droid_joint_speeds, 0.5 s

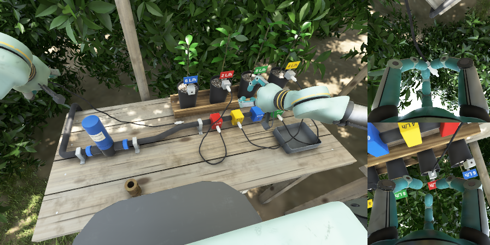R joints 30 80 -44 129 46 -52 30, 508 -364 204, 81 14 -57, 32 71 63, 31, tips 0 -23 132, 21 12 133, -20 12 132. L joints 68 43 -49 117 84 -139 81, 604 308 327, 71 32 -62, -70 39 -60, 6, tips 0 13 131, 8 -7 131, -3 -9 131. Torso joints 427. Base. Camera 99 -19 636, 61 -14 -78, -23 -97 0

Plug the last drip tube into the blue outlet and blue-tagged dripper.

[0.01, -0.02, 0.00, 0.01, 0.01, -0.04, 0.01, 0.79, 0.000, 0.000, 0.000, 0.000, 0.000, 0.000, 0.000, 0.000, 0.000, -0.01, 0.02, 0.02, 0.00, -0.02, 0.03, -0.03, 1.00, 0.000, 0.000, 0.000, 0.000, 0.000, 0.000, 0.000, 0.000, 0.000, 0.000, 0.015, 0.155, -0.001]
